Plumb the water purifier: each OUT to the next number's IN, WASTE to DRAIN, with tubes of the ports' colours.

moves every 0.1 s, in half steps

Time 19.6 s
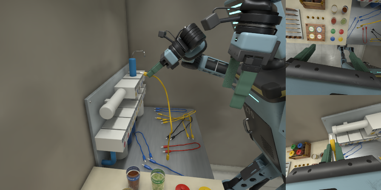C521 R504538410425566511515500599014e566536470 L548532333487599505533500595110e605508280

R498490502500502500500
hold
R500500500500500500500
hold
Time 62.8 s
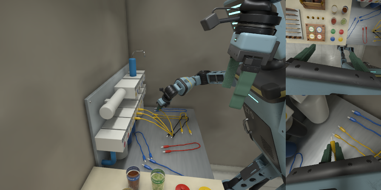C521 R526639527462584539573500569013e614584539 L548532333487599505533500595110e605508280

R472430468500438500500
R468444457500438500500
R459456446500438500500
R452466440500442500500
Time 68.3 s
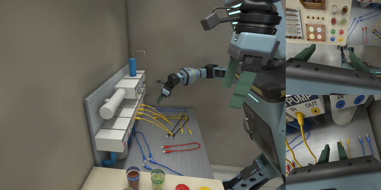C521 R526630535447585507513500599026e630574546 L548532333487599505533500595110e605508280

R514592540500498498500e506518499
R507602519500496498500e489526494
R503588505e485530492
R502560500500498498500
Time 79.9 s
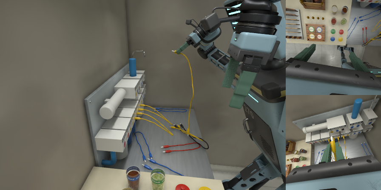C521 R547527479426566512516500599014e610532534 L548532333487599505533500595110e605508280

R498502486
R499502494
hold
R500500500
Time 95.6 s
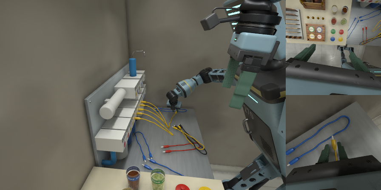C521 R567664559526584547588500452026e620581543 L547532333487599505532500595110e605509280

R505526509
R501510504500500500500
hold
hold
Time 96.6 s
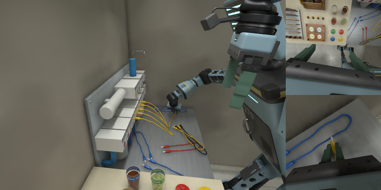C521 R568668560526584547588500452014e620582542 L547532333487599505532500595110e605509280

R498478498
R497450493
R493418491500494500500e518462513
R491396491500488500500
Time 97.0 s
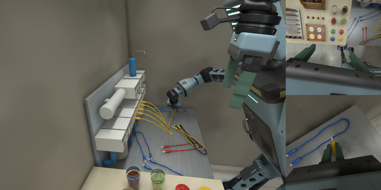C521 R567658559525584548589500454014e623578544 L547532333487599505532500595110e605509280

R489382490500484500500
R491378491500480498500
R490376488500476498500
R484382486500474500500
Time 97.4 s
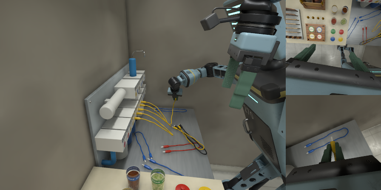C521 R565631557517584551595500468014e629570546 L547532333487599505532500595110e605508280

R475396474500470500500
R464412458500464498500e488478498
R450430440500454498500e476480497
R438446426500446500500e465484493
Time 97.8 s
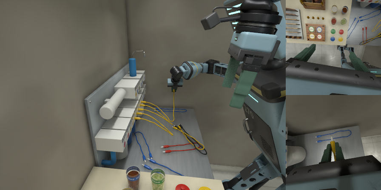C521 R557611548502584554600500496013e628565546 L548532333487599505532500595110e605508280

R432462413500442500500
R425468404500438500500
R423474402498436500500
R422472400498436500500
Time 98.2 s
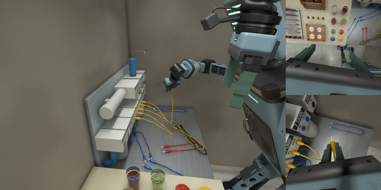C521 R542603528478584550591500541013e618564544 L548532333487599505532500595110e605508280

R424470398498438500500e443488477
R426470398498438502500e447482476
R426472398500436502500e445484472
R426472396500436500500e444488470
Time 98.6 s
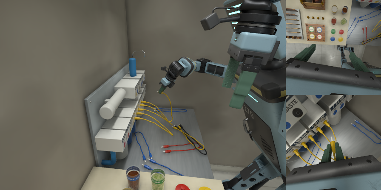C521 R525597505457584534562500579013e605561538 L548532333487599505532500595110e605508280

R426472396498436500500e442490465
R427472402498438500500e448490466
R426478427500452500500
R424484455500468502500
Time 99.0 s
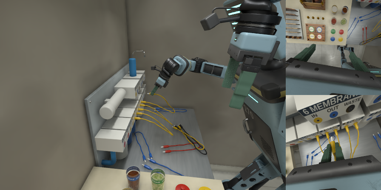C521 R509591485448584513523499597013e593558530 L548532333487599505532500595110e605508280

R436494481498484502500
R454498499
R475500504500500500500
R493500503
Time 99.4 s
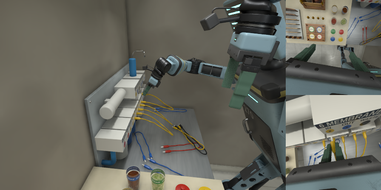C521 R499590483447584508516501599013e587559525 L547532333487599505532500595110e605508280

hold
hold
R490500501
R480502501
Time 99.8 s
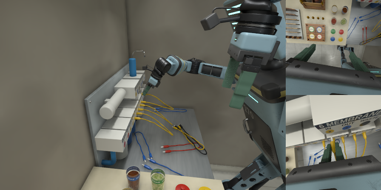C521 R498590483447584508516500599013e587559525 L548532333487599505532500595110e605508280

R475502502
R475500504
R469498504
R463500505
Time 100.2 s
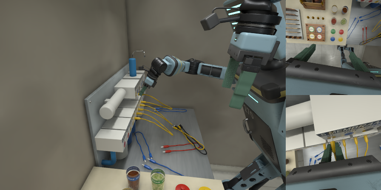C521 R492590484447585508515500599013e584559522 L548532333487599505532500595110e605508280

R458498508
R456500510e481492479
R458500510
R469500508
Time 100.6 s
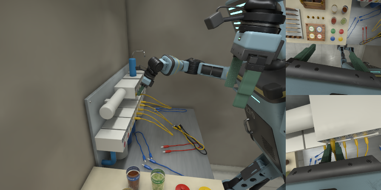C521 R490590484450586508516500599014e581558518 L549532332487599505533500595110e605508280

R487500506
R506500503
R508500501
R508498499
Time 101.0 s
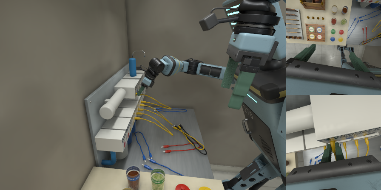C521 R490591484447584508516500599014e583558521 L547532333487599505532500595110e605508280

hold
hold
R502498500
hold
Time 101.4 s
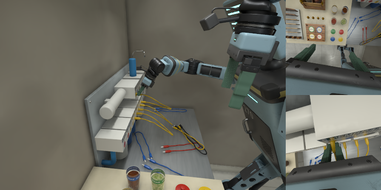C521 R490591484447584508516500599014e583559521 L547532333487599505532500595110e605508280

hold
hold
R500500500
hold
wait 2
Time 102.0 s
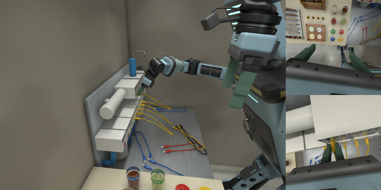C521 R490591484447584508516500599014e583559521 L548532333487599505532500595110e605508280

R502500500500500500512
hold
hold
hold
hold
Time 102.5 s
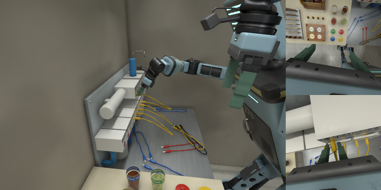C521 R490591484447584508516500599026e583559521 L548532333487599505532500595110e605508280

R508488499
R525468498
R550454493500502500500
R576454489500504500500
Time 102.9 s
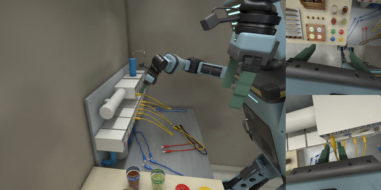C521 R496585483447584509516500599026e585557523 L547532333487599505532500595110e605508280

R586472476500508500500
R582498462500512498500e518488515
R558528438500512498500
R527552413500512498500
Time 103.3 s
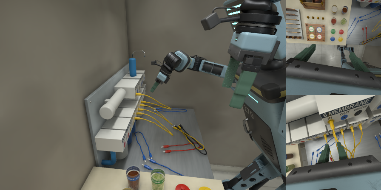C521 R512583475447584513523500597026e589555526 L548532333487599505532500595110e605508280

R507570396500512498500
R499570393500512498500e435524430
R499570393498512498500e439522422
R501570393498512500500e442526413
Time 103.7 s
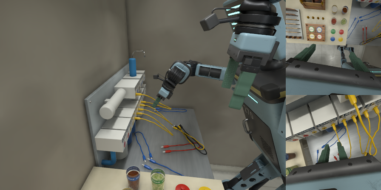C521 R513599452450585517532500595026e575560511 L547532333487599505532500595110e605509280

R501568395500512500500
R501570395500512500500
R500574401500512500500
R501578413500510500500e474540413
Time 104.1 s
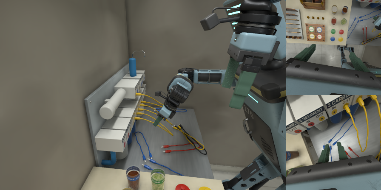C521 R513614429452585522541500591026e565568490 L547532333487599505532500595110e605508280

R502588434498510500500e484544427
R503600454498512500500e494554443
R502612474498512500500e502562456
R502618488498510500500e509564469
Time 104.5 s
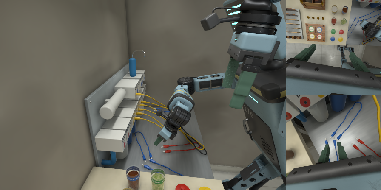C521 R513636418455585526550500587026e563579476 L548532333487599505532500595110e605508280

R502604498500508500500e509556477
R502576500500506500500
R500542500498504500500
hold
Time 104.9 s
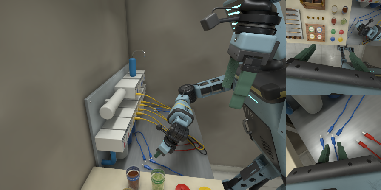C521 R513653418457586528554500584026e565589473 L547532333487599505532500595110e605508280

R500502500500500500500
hold
hold
R495512503501500504500
R489532506505500509500
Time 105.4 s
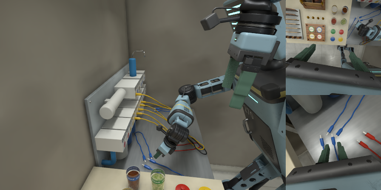C521 R513654418456585528554500584026e565590472 L548532333487599505532500595110e605508280

R482548510508498511500
R478556511508498511500
R482548510505500509500e507520483
R491530507501500504500
